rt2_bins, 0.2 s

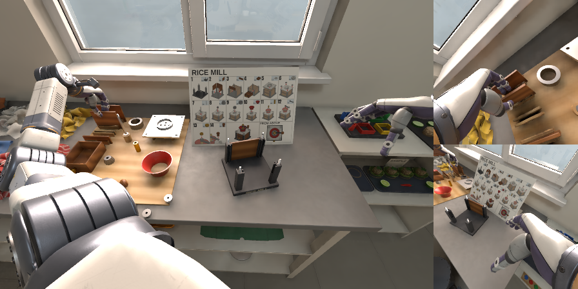R 640 21 220, -39 19 -90, 45 89 0, 96, tips 15 -12 123, 21 106 124, 4 106 125, -13 107 122, -28 104 102. L 272 862 97, -1 1 -100, -76 -64 0, 23, tips 15 -28 124, 24 -65 126, 6 -66 125, -10 -40 66, -21 -39 59. Base. Camera 111 56 540, 53 49 -69, 68 -74 0

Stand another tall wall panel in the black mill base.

0 128 128 128 128 128 128 0 128 128 128 128 128 128 128 128 128 128 128 128 128 128 128 128 128 120 128 128 128 196 128 128 128 128 128 128 128 128 128 128 128 128 128 128 128 128 128 128
